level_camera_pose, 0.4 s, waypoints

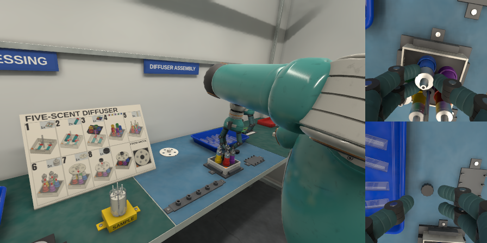R 339 304 921, -1 100 0, 72 1 -69, 29, tips 0 -24 146, 12 22 147, -12 22 147. L 231 342 768, -7 100 4, 71 8 -70, 13, tips 0 16 145, 12 -14 146, -12 -14 146. Base. Camera 436, 1 28 96, 100 -5 0
R585576480499600500572501431029t500500500i500500500m500500500 L558585442493600504571508430013t500500500i500500500m500500500 B500500500

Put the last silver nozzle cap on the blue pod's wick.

R585576480499600500572500431029 L558586442493600504571508430017t500502500i500498500m500498500
